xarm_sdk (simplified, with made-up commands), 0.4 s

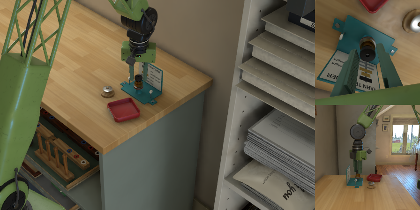R 684 -54 61, 0 0 -100, -47 88 0, 33. Camera -538 -833 1130, 67 39 -63, 52 -86 3
arm.set_servo_cartesian([683.9, -54.2, 60.7, 179.8, 0.1, -151.8])
arm.set_gripper_position(269)

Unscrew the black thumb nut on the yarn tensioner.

arm.set_servo_cartesian([683.7, -54.1, 60.7, 179.8, 0.1, -172.5])
arm.set_gripper_position(139)
